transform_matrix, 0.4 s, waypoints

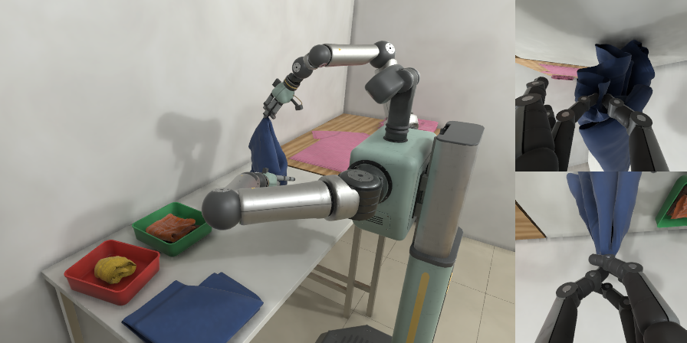R 574 -117 395, 60 0 -80, 0 100 0, 0, tips 0 2 142, 23 -8 141, 0 17 150, -23 -12 140. L 502 -23 147, 28 -87 -40, 95 30 2, 0, tips 0 10 146, 23 -82 143, 0 -8 149, -23 -85 143. Base. Camera -181 1050 764, 52 -75 -41, -82 -57 0
right matrix: -0.802 -0.003 0.597 0.574 -0.002 1.000 0.002 -0.117 -0.597 0.000 -0.802 0.395; gripper: 0.000; thumb: 0.000 0.002 0.142; index: 0.023 -0.008 0.141; middle: 0.000 0.017 0.150; ring: -0.023 -0.012 0.140
left matrix: -0.106 0.954 0.280 0.502 0.391 0.299 -0.871 -0.023 -0.914 0.017 -0.404 0.147; gripper: 0.000; thumb: 0.000 0.010 0.146; index: 0.023 -0.082 0.143; middle: 0.000 -0.008 0.149; ring: -0.023 -0.085 0.143
base: 0.000 0.000 0.000

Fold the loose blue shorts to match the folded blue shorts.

right matrix: -0.788 -0.004 0.616 0.573 -0.004 1.000 0.003 -0.126 -0.616 0.000 -0.788 0.379; thumb: 0.000 0.021 0.129; index: 0.023 -0.009 0.140; middle: 0.000 -0.009 0.140
left matrix: -0.063 0.982 0.178 0.500 0.504 0.186 -0.844 -0.007 -0.862 0.037 -0.506 0.166; thumb: 0.000 -0.019 0.130; index: 0.023 -0.078 0.145; middle: 0.000 0.033 0.120; ring: -0.023 -0.089 0.140
base: 0.000 -0.001 0.000
